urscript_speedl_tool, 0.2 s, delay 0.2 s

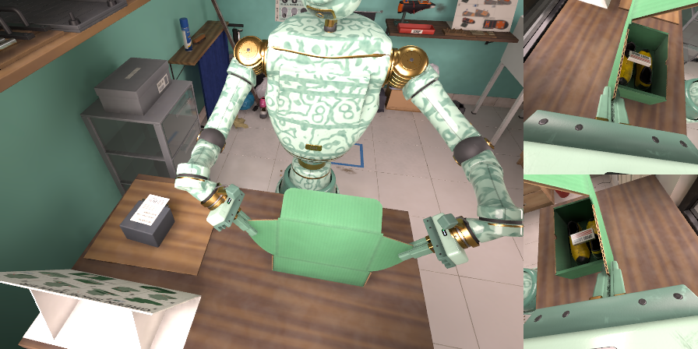R -33 653 460, 67 70 -22, -28 -4 -96, 2. L 339 654 385, -71 70 5, 11 5 99, 2. Base. Camera 838, -1 70 71, 100 1 0

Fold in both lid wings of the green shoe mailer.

speedl(in_tool([0.006, -0.070, 0.007, -0.82, 0.00, 0.82]), a=5) # right
rq_move(255) # right
speedl(in_tool([0.010, 0.073, 0.002, 0.77, -0.01, -0.83]), a=5) # left
rq_move(255) # left
set_base([0.000, 0.000, 0.00])
